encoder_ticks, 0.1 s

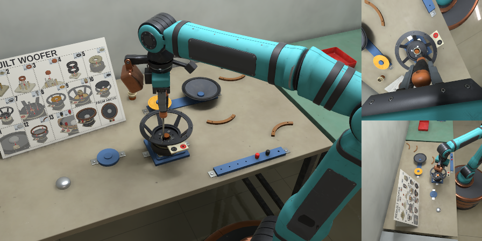R joints -42 -15 110 -1 87 -36, 385 283 217, -2 -3 -100, -98 22 1, 33. Camera -450 467 901, 72 -21 -66, -25 -97 3
1575,1874,3305,2038,3035,1642,33

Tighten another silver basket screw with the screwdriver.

1584,1875,3307,2052,3035,2001,23
